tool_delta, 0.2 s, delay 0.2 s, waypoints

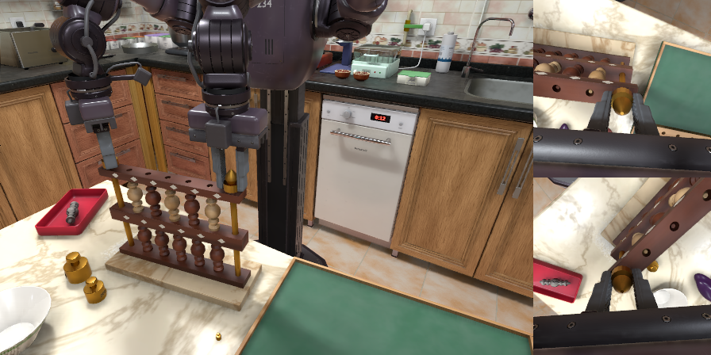R -297 270 566, 0 100 0, 47 0 -88, 25. L -59 270 476, 0 100 0, 95 0 -30, 25. Base. Camera 512, 0 48 87, 100 1 0

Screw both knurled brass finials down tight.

R499501500500500601475 L501499500500500601475 B500500500
